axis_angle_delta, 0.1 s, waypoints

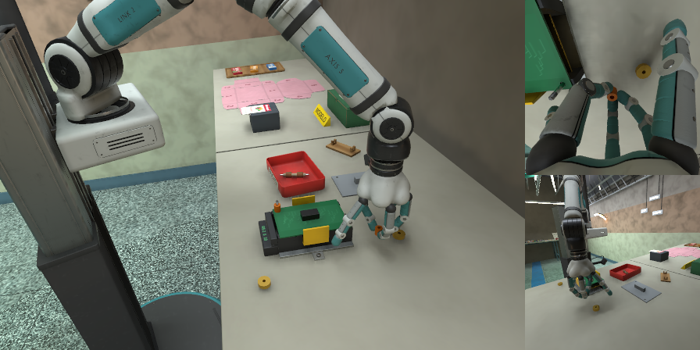R 510 -429 53, 1 -1 -100, 17 -99 1, 11, tips 0 -12 146, 98 -32 141, 8 11 146, -8 12 146, -99 -32 140. Base. Camera 63 -825 555, 36 77 -52, 88 -47 -9

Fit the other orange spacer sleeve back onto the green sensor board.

position: -0.5 0.4 4.1; rotation: 0.72 0.70 -0.01 0.8; gripper: 0.0; thumb: 0.0 1.0 -0.6; index: -0.2 0.1 0.1; middle: -0.5 -0.8 -0.5; ring: 0.5 -0.8 -0.5; little: 0.6 0.2 0.4
base: 0.0 0.1 0.0
